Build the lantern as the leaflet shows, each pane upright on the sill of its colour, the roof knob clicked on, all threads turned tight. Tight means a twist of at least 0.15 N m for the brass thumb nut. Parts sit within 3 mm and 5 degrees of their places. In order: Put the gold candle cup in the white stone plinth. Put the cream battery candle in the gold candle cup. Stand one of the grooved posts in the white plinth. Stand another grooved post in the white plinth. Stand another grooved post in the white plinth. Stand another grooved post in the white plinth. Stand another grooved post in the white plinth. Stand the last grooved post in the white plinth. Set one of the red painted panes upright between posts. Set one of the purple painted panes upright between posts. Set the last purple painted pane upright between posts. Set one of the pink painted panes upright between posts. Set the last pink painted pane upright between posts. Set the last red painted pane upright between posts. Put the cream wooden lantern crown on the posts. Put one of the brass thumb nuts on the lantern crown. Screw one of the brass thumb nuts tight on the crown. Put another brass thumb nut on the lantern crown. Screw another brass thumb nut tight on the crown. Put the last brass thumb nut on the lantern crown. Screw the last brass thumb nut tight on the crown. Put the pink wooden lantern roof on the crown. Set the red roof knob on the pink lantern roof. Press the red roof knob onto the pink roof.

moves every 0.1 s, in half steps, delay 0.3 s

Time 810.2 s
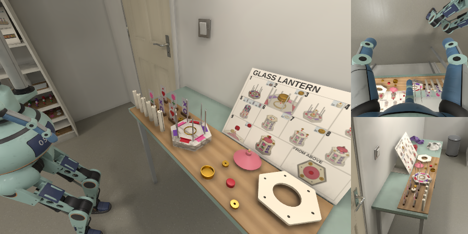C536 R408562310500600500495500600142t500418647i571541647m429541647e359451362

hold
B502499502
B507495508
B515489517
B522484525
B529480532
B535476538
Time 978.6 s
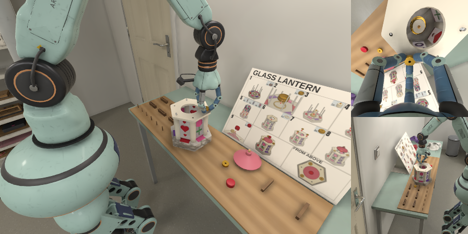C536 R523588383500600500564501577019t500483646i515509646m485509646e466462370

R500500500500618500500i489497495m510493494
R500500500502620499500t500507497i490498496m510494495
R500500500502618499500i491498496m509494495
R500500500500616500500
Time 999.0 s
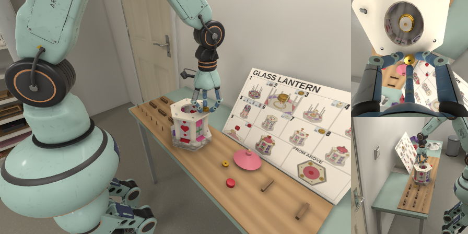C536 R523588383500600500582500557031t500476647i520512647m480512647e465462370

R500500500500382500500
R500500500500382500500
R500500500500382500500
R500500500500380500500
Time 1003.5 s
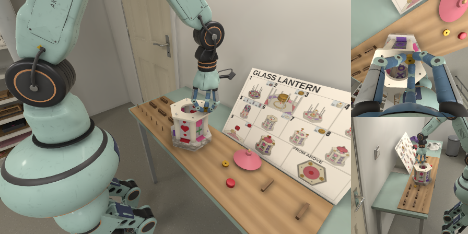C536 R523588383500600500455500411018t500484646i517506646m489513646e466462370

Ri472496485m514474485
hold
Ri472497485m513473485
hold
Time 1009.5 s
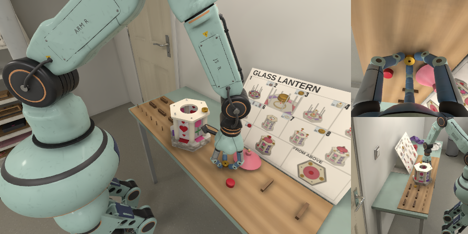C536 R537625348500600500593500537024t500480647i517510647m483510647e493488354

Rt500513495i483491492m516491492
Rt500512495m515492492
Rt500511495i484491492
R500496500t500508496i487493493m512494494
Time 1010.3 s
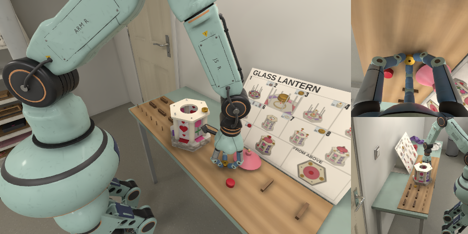C536 R537623348500600500593500537019t500482646i515509646m486508646e492486354

R461398529501428502500
R452406538499410503500i490494495m509496496
R447418542499402503500
R446430541501400502500t500505497i491495496m508497496
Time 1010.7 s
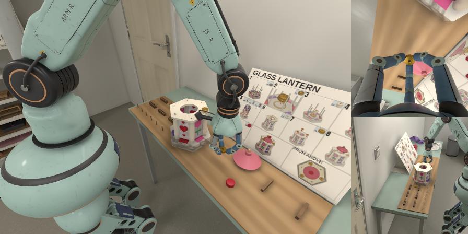C536 R532604351500600500575500566019t500482646i515509646m485508646e480471356

R447438542501400502500t500505498i492496497m507497497
R449444542500400500500
R448452540501400502500t500505498i491495496
R446458541499400503500
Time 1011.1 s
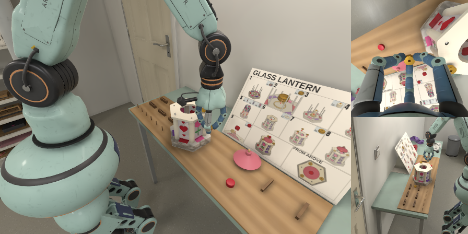C536 R520588360500600500510500600019t500482646i516509646m485508646e463459361

R447466542501400502500i492496496
R449472542501402502500m507498497
R450482539500404500500t500504498m506498497
R451494536500408500500
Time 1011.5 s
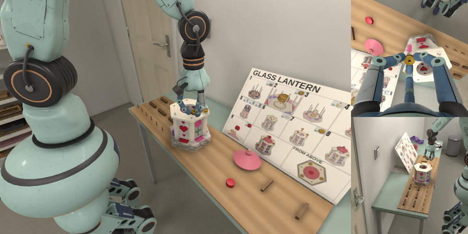C536 R510579368500600499446500584020t500482646i516509646m485508646e453453362

R456512534501418502500
R466526527501436502500t500505498i491495496m508497497
R481532516501462502500t500506497i490494495m509496496
R492528506501484502500i489494495m510496496
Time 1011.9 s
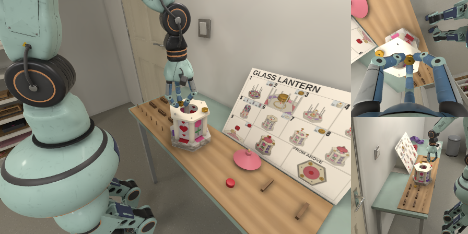C536 R499576377500600499404501527020t500481646i516509646m485509646e442449364

R498518501
Rt500507498
R500500500i488494494m510495495
hold
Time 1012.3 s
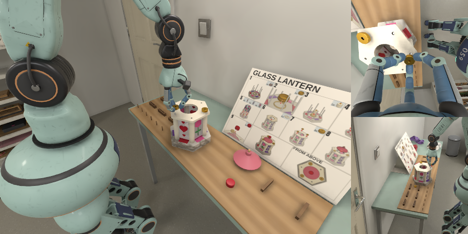C536 R495583380499600500400499503019t500482646i516509646m486508646e445450366

Ri489494495m509496496
Rt500505498i491495496m507497497
Rt500504498i492496496m506498497
Rt500503499i493497497m505499498
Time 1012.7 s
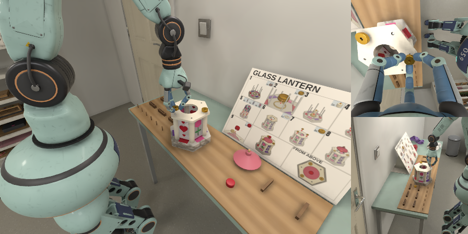C536 R495583380499600500400499503019t500482646i516509646m485508646e445450366

Rt500502499i494497497
Rm505499498
R500502500500498500500
R496512500499490498500
R492522502499482498500t500504498i493496497m506498498
R494522501500486500500
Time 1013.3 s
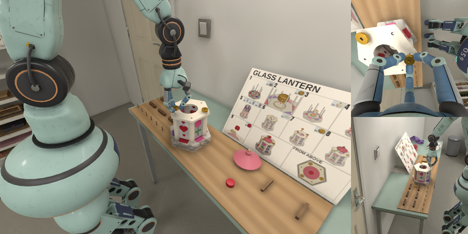C536 R495583380499600500400499503020t500481647i516509646m485509646e445451366

R498516501i492496496
R500508500t500505498m507497497
Ri491495496
R500500500
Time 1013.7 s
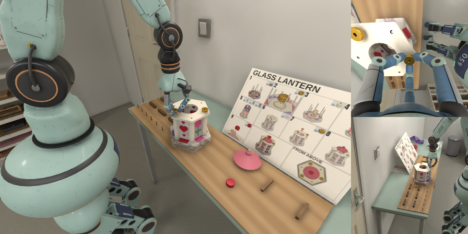C536 R494586380500600500400500494020t500481646i516509646m485509646e447451367

Rm508497496
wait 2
R502500499500550500500
R502500499500600500500i490495495
R502500499500618500500m507496497
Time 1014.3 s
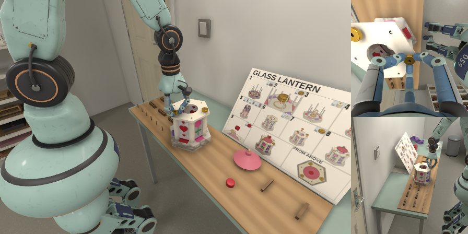C536 R494587380500600500400500494020t500482646i516509646m485508646e448452367

R502500499500620500500
R500500500500620500500
R500500500500618500500
R501500497500618500500
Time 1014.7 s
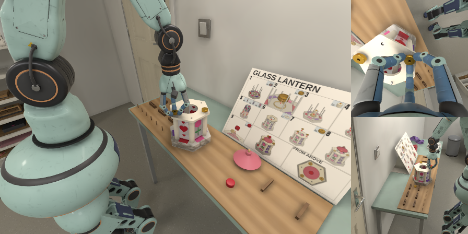C536 R494588380500600500420500560020t500482646i516509646m486509646e448452367

R501500497500620500500
R500500500500620500500
R499500498500618500500
R499500498500618500500
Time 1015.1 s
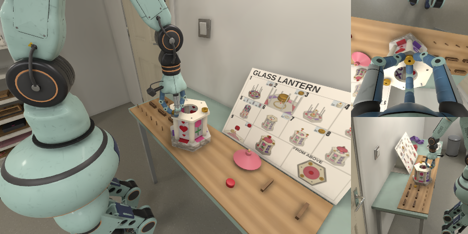C536 R494588380500600500486500599020t500482646i516509646m485509646e449452367

R500500500500618500500
R499500498500620500500
R499500498500618500500
R498500501502616499500
